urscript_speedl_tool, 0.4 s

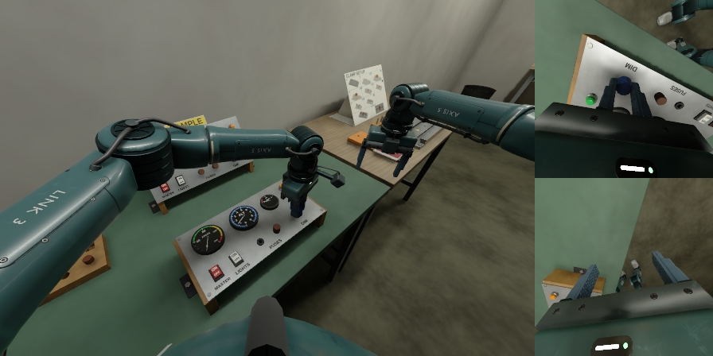R 333 361 478, 0 100 -1, 92 0 -39, 94. L 86 422 368, 3 100 -2, -61 0 -79, 25. Base. Head 0 40. Camera 527, 0 64 77, 100 0 0

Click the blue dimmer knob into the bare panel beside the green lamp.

speedl(in_tool([0.000, 0.000, 0.000, 0.00, 0.00, 0.00]), a=5) # right
rq_move(37) # right
speedl(in_tool([0.001, 0.000, 0.039, 0.00, 0.00, 0.00]), a=5) # left
rq_move(251) # left
set_base([0.000, 0.000, 0.000])
set_head([0.00, 0.00])
